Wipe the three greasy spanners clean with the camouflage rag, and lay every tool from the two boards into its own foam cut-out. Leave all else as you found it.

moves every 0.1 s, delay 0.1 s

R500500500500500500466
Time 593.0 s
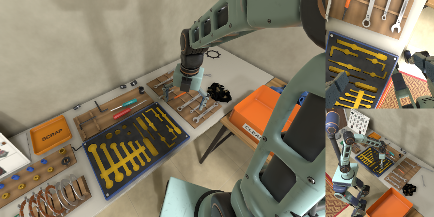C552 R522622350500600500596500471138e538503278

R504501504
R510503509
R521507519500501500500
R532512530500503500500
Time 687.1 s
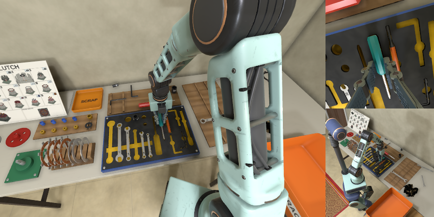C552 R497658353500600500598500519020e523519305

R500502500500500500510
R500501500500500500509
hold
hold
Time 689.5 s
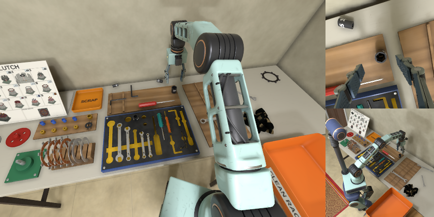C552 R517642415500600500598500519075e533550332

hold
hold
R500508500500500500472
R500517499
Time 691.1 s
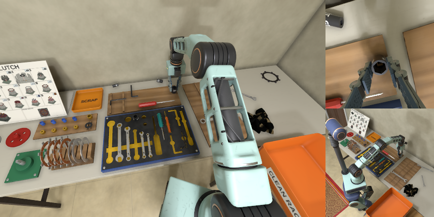C552 R518659415501600500598499519033e532557335

R500493500
R499484500
R496473498
R492468493500498500500
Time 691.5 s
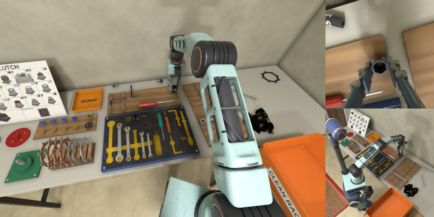C552 R517655415501600500598499519033e532553333

R482476483500495500500
R471487475500491500500
R462496468500487500500
R457498464499484500500
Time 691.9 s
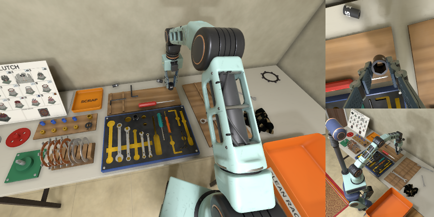C552 R508646406501600501596499529033e528542326

R454499462499482500500
R454499461500481500500
R455500461500481500500
R457499463499482500500
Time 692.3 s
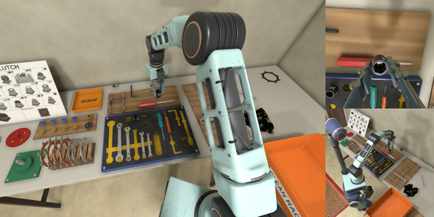C552 R488646390501600501584499554033e521533319

R454500462499482501500
R454500462499482501500
R455499461499482501500
R456500462499485500500
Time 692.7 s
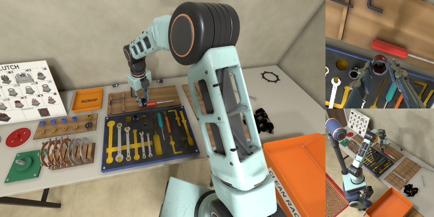C552 R469646373500600500567500575033e514530313

R462504467500490500500
R468508473500495500500
R482512484
R492513493
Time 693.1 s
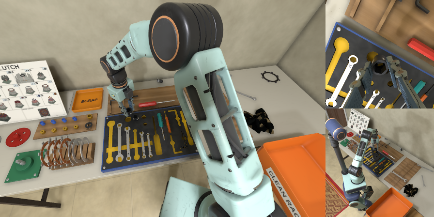C552 R453649360501600500556500583033e507531310

R498508499500500501500
R500502500
hold
hold
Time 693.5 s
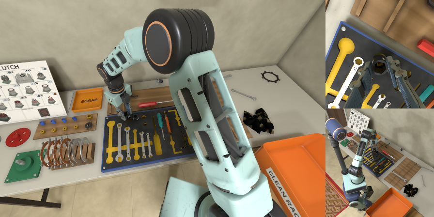C552 R452652359500600500556500583033e507531311

R500503500
R500506500
R500509500
R500511500
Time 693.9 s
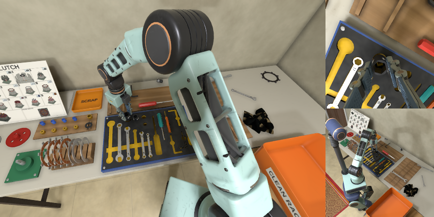C552 R452654359500600500556500583033e506532312

R500511500
R500509500
R500505500
R500503500500500499510
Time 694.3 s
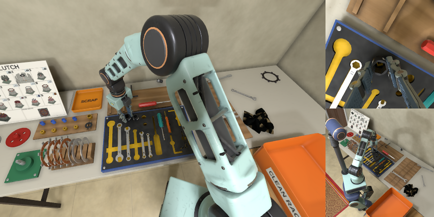C552 R452658359500600500556500583033e505534313

R500501500500500499508
hold
hold
R501499500500500500524
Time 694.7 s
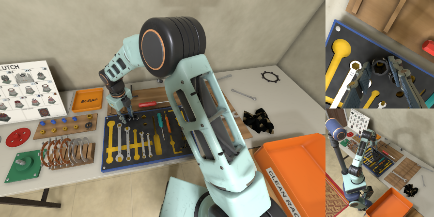C552 R452658359501600500556500583041e504535313

R500493500
R501486501
R504478507500501501500
R508475515500503501500
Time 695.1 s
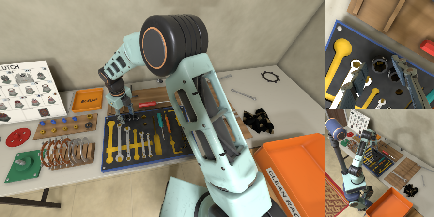C552 R453654359501600500556500583065e507532312

R514483527501509502500
R519493537503516503500
R523498544504523505500
R524500545506527505500
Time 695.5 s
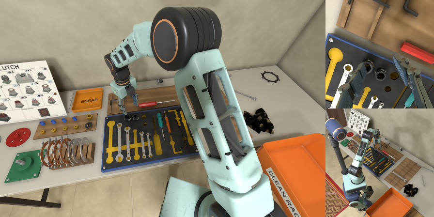C552 R459648372497600503570500571065e512532314

R525500545507528504500
R523500544507527504500
R524500546508528503500
R524500545508527502500
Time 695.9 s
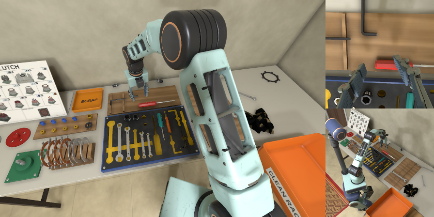C552 R470648392494599514593500536065e513535317

R524500544508527501500
R524500545508528501500
R524500545508527500500
R525500546508525499500
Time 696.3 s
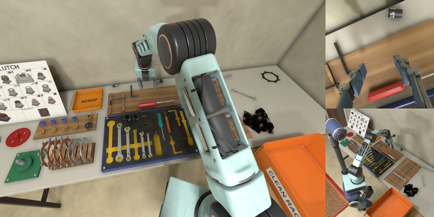C552 R481648412501596527600500495065e510543322

R524500545506518498500
R523500542504511499500
R518502532503505499500
R511503519
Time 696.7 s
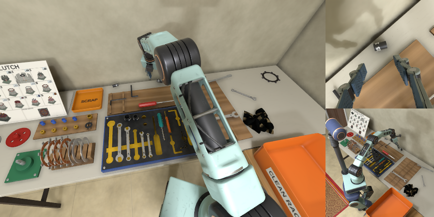C552 R491648431510594532596500471065e510557329

R504502508501500500500
hold
hold
hold
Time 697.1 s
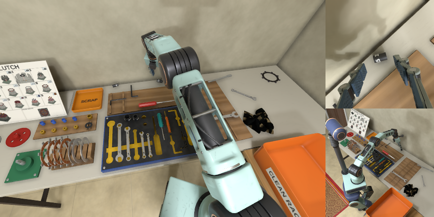C552 R493649434510594532595500470065e510559330

R500507501500499500487
R500515501
R501524502500500500500
R501527503
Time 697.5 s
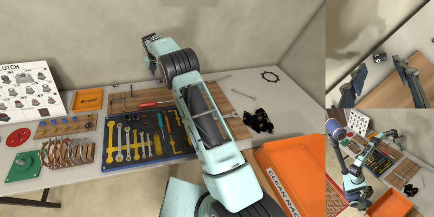C552 R493653434510594533596500471052e510563332

R501524504
R501519504
R501511504
R501507502500500500476
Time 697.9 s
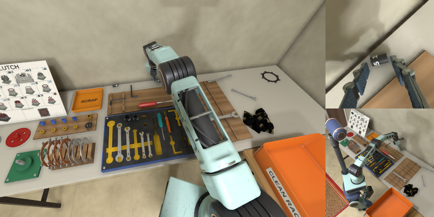C552 R493663436510594533596500471052e510570334

R500503501
R500501500
hold
hold
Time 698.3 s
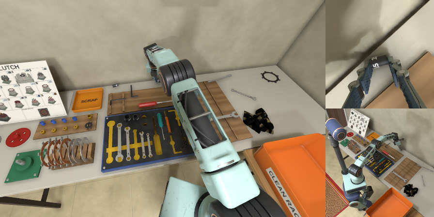C552 R493664437510594533596500471038e510571334

hold
R500499500
R500494500
R500488499499499500500
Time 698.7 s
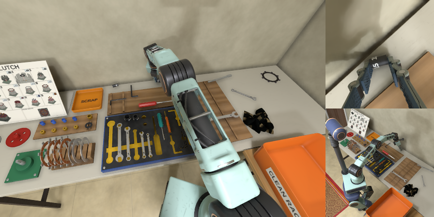C552 R493664436510594533596500471037e511570334

R502485493497496501500
R504486485495492502500
R506492474490486502500
R508498466486481502500
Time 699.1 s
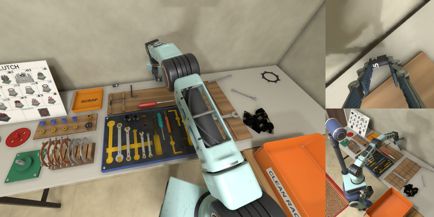C552 R495658432506596528598500479037e515561333

R509500463484479501500
R509499463485480500500
R507500467487483500500
R507501472490487499500
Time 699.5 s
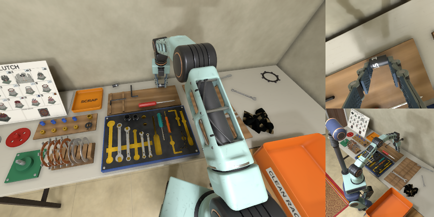C552 R498658417500600508600500509037e522555332

R505504480494492499500
R503507487497497499500
R502507493
R501505498500500500515
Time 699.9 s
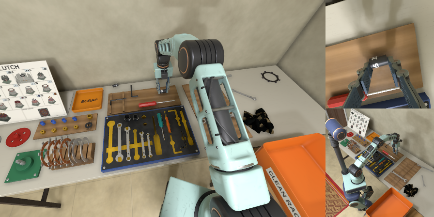C552 R500660409500600500598500519037e523554332

hold
R500501500
hold
R500499499
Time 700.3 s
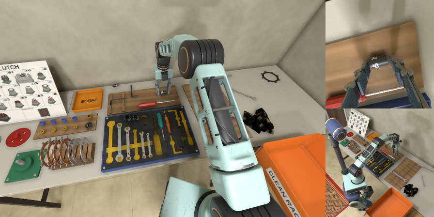C552 R500661409500600500598500519053e523554332

R500493500
R500485500500501500505
R499481500500504500500
R499481500501510500500
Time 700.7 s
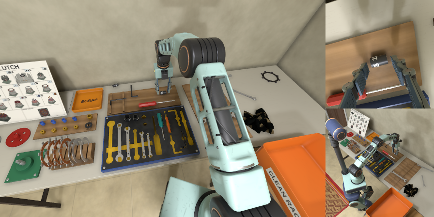C552 R500657408500600501598500518058e523551331

R499486501502518500500
R499492501503525500500
R499495501504529500500
R498495500504529499500
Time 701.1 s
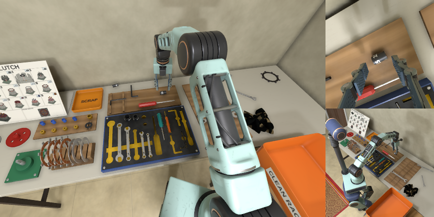C552 R500651409501600504599500488058e521546328

R499495500504529499500
R498496501504529498500
R498496501504530498500
R497497501503530497500
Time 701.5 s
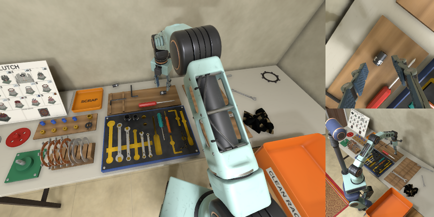C552 R499649409506599509584500447058e514544325

R498496501503530497500
R498497500503528497500
R498496500502528497500
R497496501502529496500
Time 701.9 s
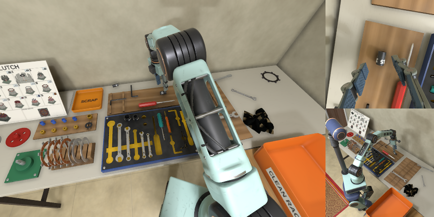C552 R498648409514599509553500415058e507548324

R496497501501526496500
R495496501501521497500
R497497500501512499500
hold
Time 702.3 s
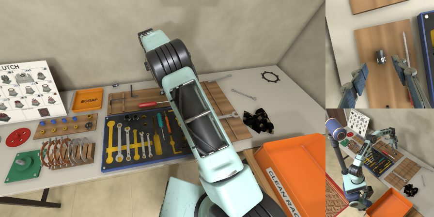C552 R496646410521598504520500402058e503553325

R501500500500500500500
hold
R500501500500500499480
R498505499500500497500
